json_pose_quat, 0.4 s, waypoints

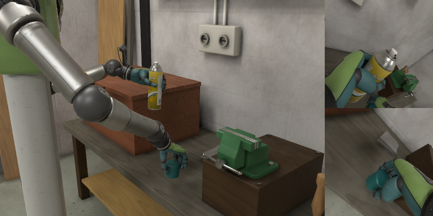R 507 -55 86, 0 0 -100, 74 67 0, 49, tips 14 22 124, 21 86 127, 5 86 126, -12 83 122, -28 85 109. L 480 89 389, 48 -81 -33, -86 -50 0, 23, tips 14 -26 122, 20 -65 124, 3 -63 124, -13 -71 121, -27 -78 109. Camera 380 -1148 693, 8 95 -31, 100 -9 -1
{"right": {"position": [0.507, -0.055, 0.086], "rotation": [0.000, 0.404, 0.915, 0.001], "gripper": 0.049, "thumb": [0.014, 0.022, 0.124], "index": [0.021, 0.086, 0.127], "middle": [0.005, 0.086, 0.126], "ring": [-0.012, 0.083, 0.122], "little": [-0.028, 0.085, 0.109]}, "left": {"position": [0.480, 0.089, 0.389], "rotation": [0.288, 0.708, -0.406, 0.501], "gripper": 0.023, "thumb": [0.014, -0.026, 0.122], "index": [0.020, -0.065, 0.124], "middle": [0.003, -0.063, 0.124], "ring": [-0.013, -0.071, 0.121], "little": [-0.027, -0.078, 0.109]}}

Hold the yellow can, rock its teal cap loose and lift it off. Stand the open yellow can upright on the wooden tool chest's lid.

{"right": {"position": [0.507, -0.054, 0.046], "rotation": [0.003, 0.400, 0.916, -0.001], "gripper": 0.034, "thumb": [0.015, 0.057, 0.111], "index": [0.019, 0.075, 0.127], "middle": [0.005, 0.060, 0.119]}, "left": {"position": [0.474, 0.168, 0.449], "rotation": [0.254, 0.729, -0.363, 0.522], "gripper": 0.008, "thumb": [0.017, -0.058, 0.111], "index": [0.020, -0.045, 0.118], "middle": [0.004, -0.056, 0.121], "ring": [-0.012, -0.066, 0.120], "little": [-0.027, -0.073, 0.109]}}
